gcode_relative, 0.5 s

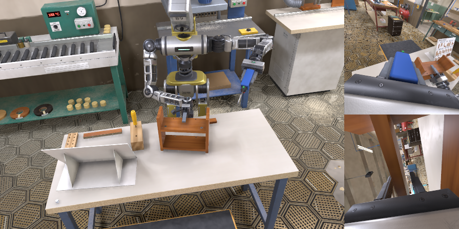R 558 3 163, 100 -8 0, 0 0 -100, 44. L 502 338 405, 82 -39 -41, -43 -90 0, 42. Base. Camera 1779 79 1194, -78 -9 -62, -6 100 -7

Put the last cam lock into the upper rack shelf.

T1 G91 G1 X-77.5 Y6.1 Z1.0
T2 G91 G1 X0.0 Y0.0 Z0.0 A0.0 B0.0 C0.0 S31.7
